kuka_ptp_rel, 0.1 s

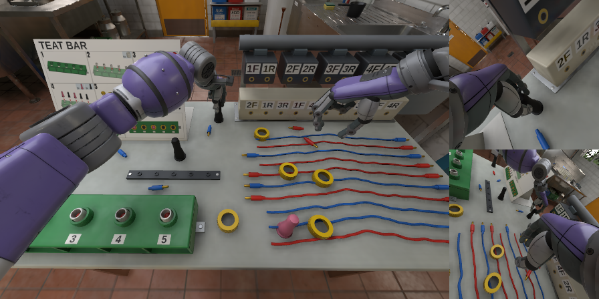R joints 106 76 -65 116 101 -65 -14, 466 -237 979, 0 1 -100, 60 80 0, 32, tips 15 24 124, 24 71 125, 7 71 125, -10 40 66. L joints 102 13 -66 59 47 -63 29, 703 22 865, 0 0 -100, -96 27 0, 21, tips 15 -30 125, 24 -66 125, 6 -65 125, -10 -40 66. Torso joints 370. Base. Head 0 50. Camera 181 0 1244, 64 0 -76, 0 -100 0

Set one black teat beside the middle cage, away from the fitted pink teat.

R: PTP_REL {A1 -1.91, A2 0.51, A3 -0.47, A4 -2.22, A5 0.63, A6 1.59, A7 -3.41}
R: GRIP(32.0)
L: PTP_REL {A1 0.00, A2 0.02, A3 0.00, A4 0.06, A5 -0.02, A6 -0.03, A7 0.04}
L: GRIP(14.2)
L: SET_thumb({thumb_x 0.1, thumb_y 1.3, thumb_z -0.4})
L: SET_middle({middle_x 0.0, middle_y -1.9, middle_z 0.1})
